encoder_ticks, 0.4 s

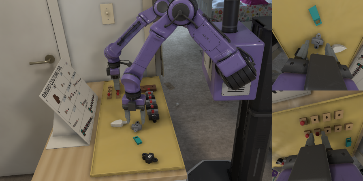R joints 123 8 21 76 -11 -61 32, 591 -176 842, 0 0 -100, 13 -99 0, 27. L joints 145 -10 10 112 13 -37 103, 457 155 842, 0 0 -100, 99 -12 0, 57. Torso joints 686. Base. Camera 328 1081 1500, 11 -87 -48, -99 -8 -8
3444,2134,2286,2914,1921,1349,2417,27,3697,1938,2160,3319,2200,1624,3221,57,686,0,0,2048

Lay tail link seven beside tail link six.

3444,2133,2286,2915,1920,1350,2416,27,3660,1932,2154,3312,2193,1657,3209,57,686,0,0,2048
